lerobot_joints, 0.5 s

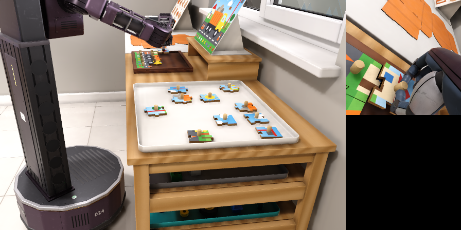R joints 58 29 -62 83 60 -58 0, 583 -39 776, 4 2 -100, 69 72 4, 3, tips 15 28 90, 16 48 91, 6 38 54, -8 35 49, -18 34 45. Torso joints 557. Base. Camera -492 -1239 1161, 63 65 -43, 73 -69 2
{"j1.pos": 58.3, "j2.pos": 28.8, "j3.pos": -61.5, "j4.pos": 83.4, "j5.pos": 60.5, "j6.pos": -58.3, "j7.pos": -0.4, "grip.pos": 3, "thumb_x.pos": 14.9, "thumb_y.pos": 27.6, "thumb_z.pos": 90.0, "index_x.pos": 15.7, "index_y.pos": 47.8, "index_z.pos": 91.4, "middle_x.pos": 5.5, "middle_y.pos": 37.7, "middle_z.pos": 54.0, "ring_x.pos": -8.2, "ring_y.pos": 34.7, "ring_z.pos": 49.0, "little_x.pos": -18.1, "little_y.pos": 34.2, "little_z.pos": 44.5, "t1.pos": 557.3, "forward.pos": 0.0, "left.pos": 0.0, "turn_left.pos": 0.0}

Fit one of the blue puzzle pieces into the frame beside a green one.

{"j1.pos": 57.6, "j2.pos": 28.6, "j3.pos": -61.7, "j4.pos": 82.7, "j5.pos": 60.2, "j6.pos": -57.4, "j7.pos": -0.9, "grip.pos": 0, "thumb_x.pos": 14.6, "thumb_y.pos": 30.7, "thumb_z.pos": 88.7, "index_x.pos": 16.0, "index_y.pos": 44.0, "index_z.pos": 89.5, "middle_x.pos": 5.5, "middle_y.pos": 37.2, "middle_z.pos": 54.7, "ring_x.pos": -8.3, "ring_y.pos": 34.3, "ring_z.pos": 49.3, "little_x.pos": -17.3, "little_y.pos": 33.5, "little_z.pos": 45.1, "t1.pos": 557.3, "forward.pos": -0.1, "left.pos": -0.1, "turn_left.pos": 0.0}
